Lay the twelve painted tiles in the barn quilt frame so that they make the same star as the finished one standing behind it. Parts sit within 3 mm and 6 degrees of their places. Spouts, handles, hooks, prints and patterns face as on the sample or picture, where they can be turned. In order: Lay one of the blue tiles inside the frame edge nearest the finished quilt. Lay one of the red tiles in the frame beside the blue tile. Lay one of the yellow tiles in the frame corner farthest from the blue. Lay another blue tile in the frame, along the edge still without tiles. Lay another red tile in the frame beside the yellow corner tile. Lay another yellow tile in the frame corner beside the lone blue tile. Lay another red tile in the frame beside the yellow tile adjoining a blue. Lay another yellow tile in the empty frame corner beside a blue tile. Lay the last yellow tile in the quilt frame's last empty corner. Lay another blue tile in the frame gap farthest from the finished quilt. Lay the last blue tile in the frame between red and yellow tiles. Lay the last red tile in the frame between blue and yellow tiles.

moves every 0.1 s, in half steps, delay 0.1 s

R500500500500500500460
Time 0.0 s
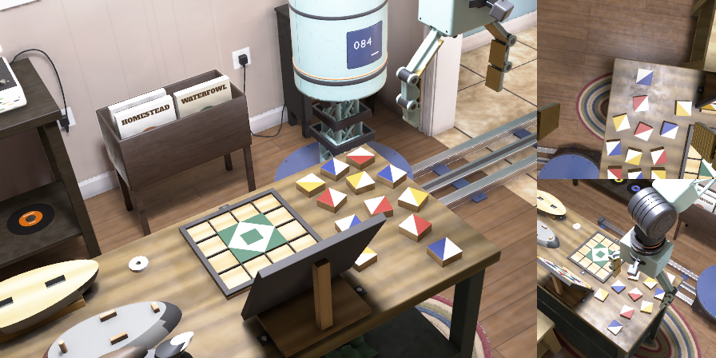C538 R567663503500600500413500450176e552518603

R500500498500500500460
R499500496500500500460
R498506490500500500460
R496514482500500500460
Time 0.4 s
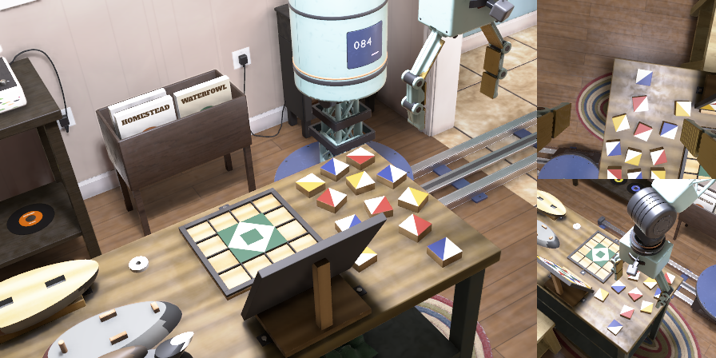C538 R567663502500600500413500450132e552518603

R497532476500502500460
R496550472500502500460
R495568468500500500460
R494584466498500500464
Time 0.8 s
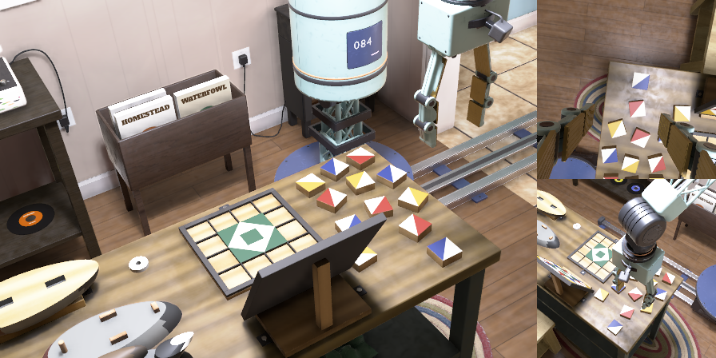C538 R566675496500600501413500450074e552526595

R495592468
R495594468
R494594466
R495594468498502498500
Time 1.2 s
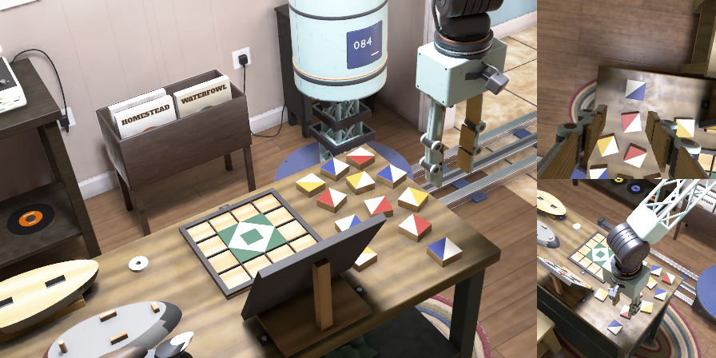C538 R565692490500600501413500451060e552539584

R494594473
R494594475
R496586482
R497572486
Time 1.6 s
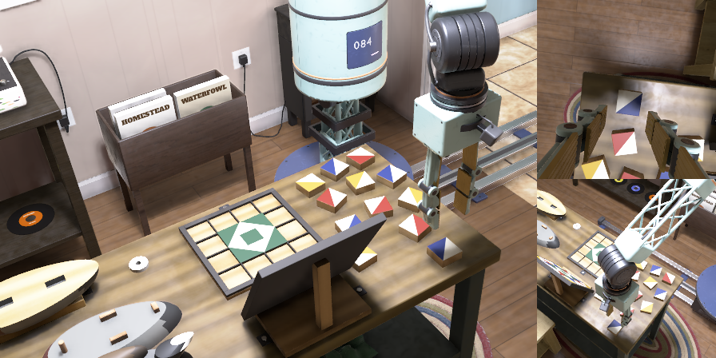C538 R564712485500600502413501451060e552552574

R499550494
R500534498
R500516500
hold
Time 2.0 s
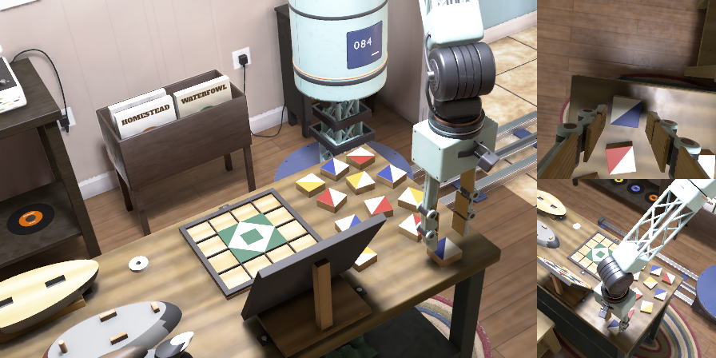C538 R564719484500600501413501451060e552557571

hold
R500500500
hold
R502510500
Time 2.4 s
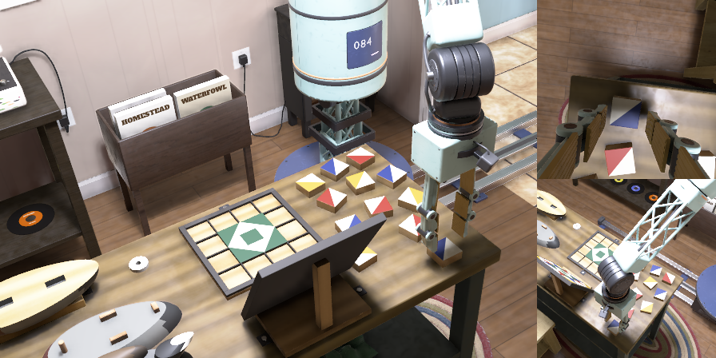C538 R564720484500600500413500451060e552557572

R504526499
R504538499
R502538500500500500483
R500526500
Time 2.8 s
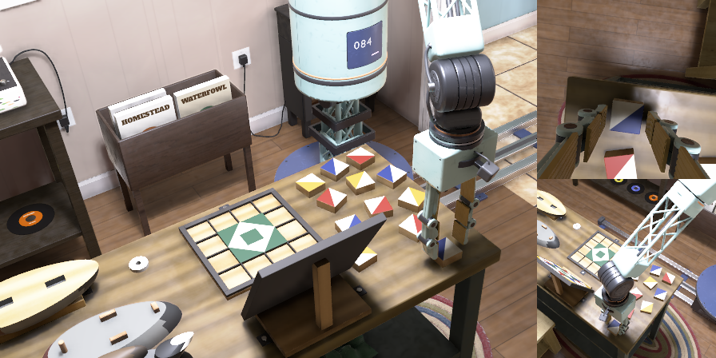C538 R564727484500600501413500451060e553561569

R500514500
R500506500
hold
hold
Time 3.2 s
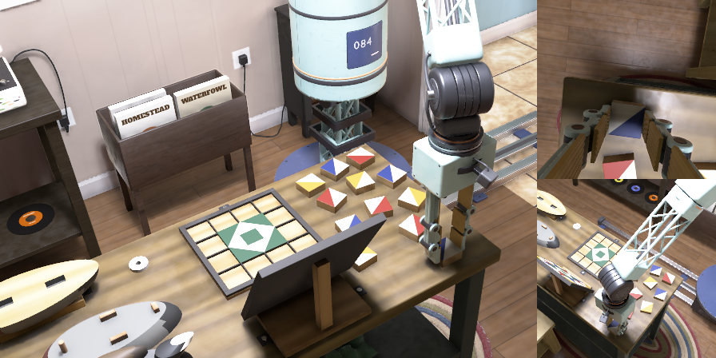C538 R564728484500600500413500451047e553562569

R500500500500500500494
hold
hold
R500484500
R500466500
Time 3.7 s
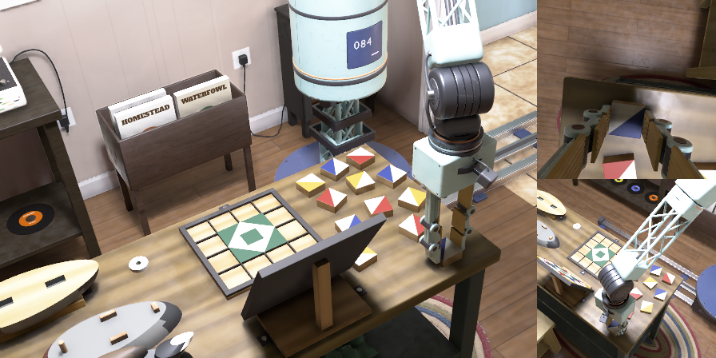C538 R564728484500600500413500451046e553562569

R494448501
R484448504
R467456507
R449470511
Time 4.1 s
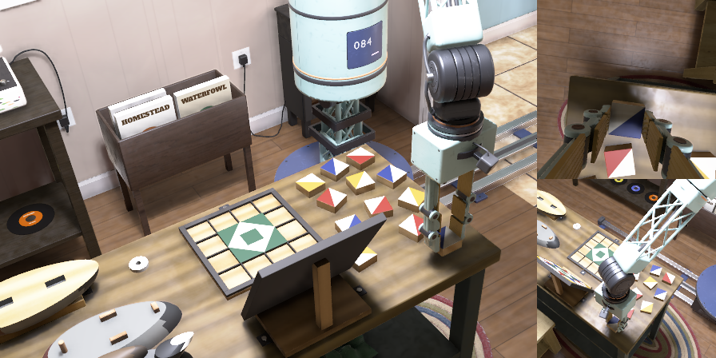C538 R562718484500600500413500451046e551554573

R429482514
R413490515
R401496514
R394498512
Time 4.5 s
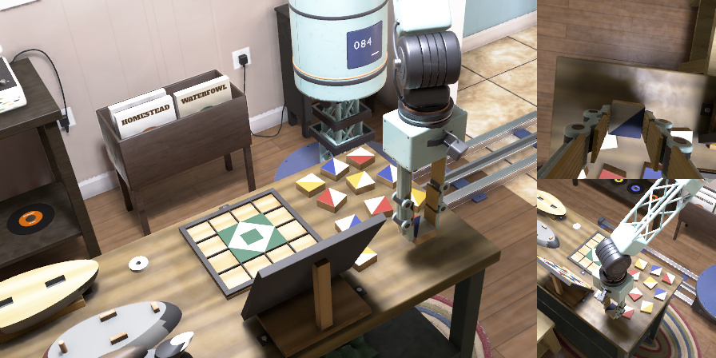C538 R547714487501600500413501451046e540550575

R391500508
R391502506
R390500502
R391500498
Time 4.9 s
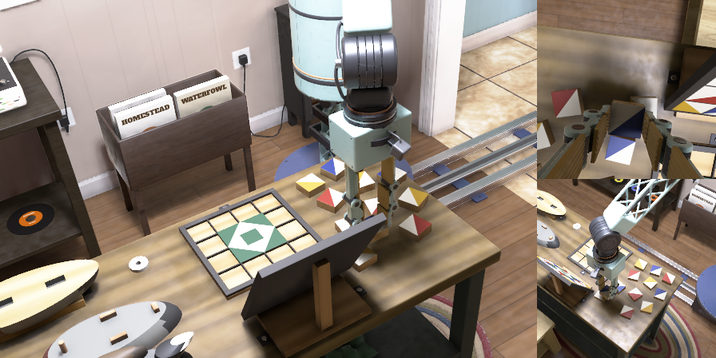C538 R524714489501600500413501451046e526550575

R390500494
R391502490
R392502485500498502500
R394504483
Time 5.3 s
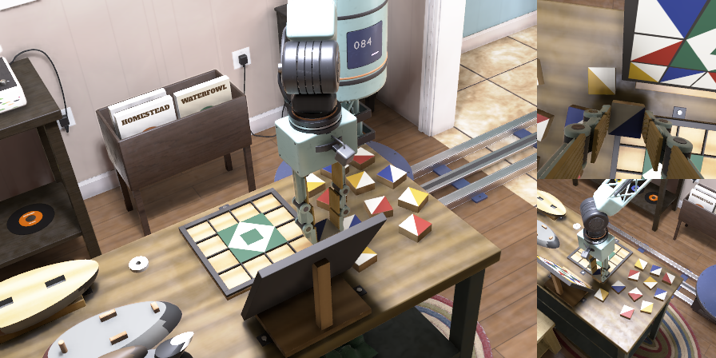C538 R501714487502600501413502451046e512553575

R399508482
R409512479
R428516481
R445520486
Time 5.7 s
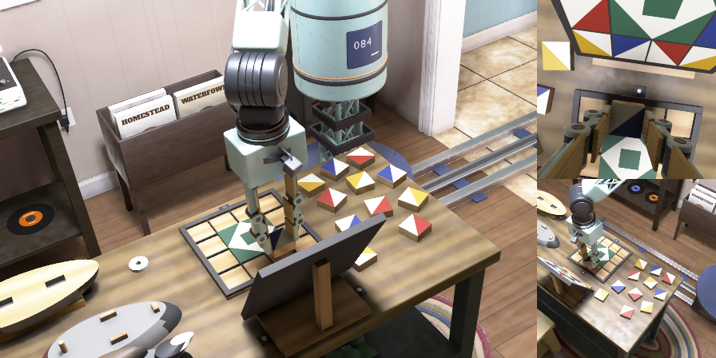C538 R481716483502600502413502451046e500560573

R467516489
R480510494
R491506498
hold
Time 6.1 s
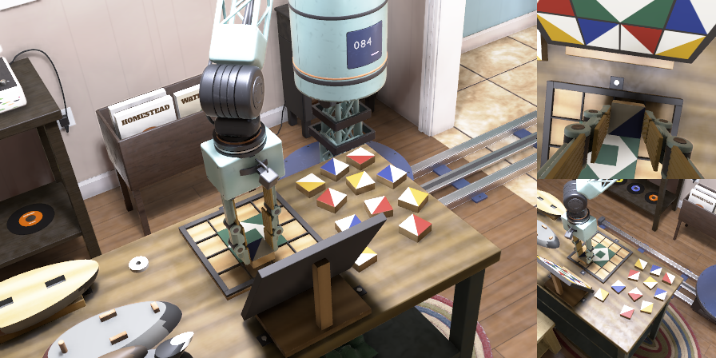C538 R474719481501600501413501451046e497564572

hold
R502500500
hold
hold
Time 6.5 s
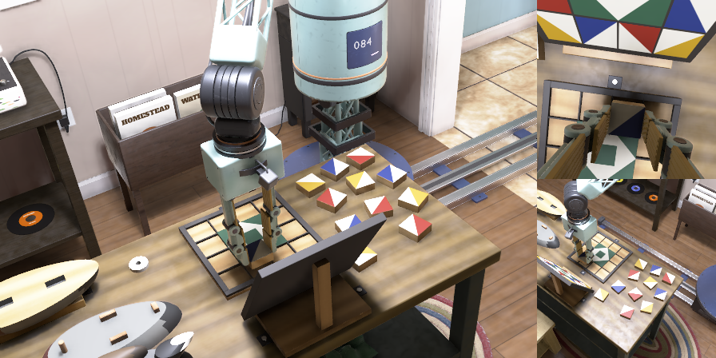C538 R474719481500600501413501451046e498563572

R502512500
R502522500
R502528500
R500522500498500500500
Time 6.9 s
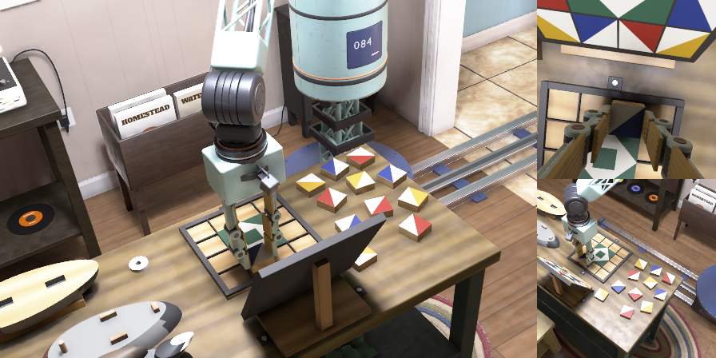C538 R474723481501600501413501451046e498566571

R500518500
R500514500
hold
hold
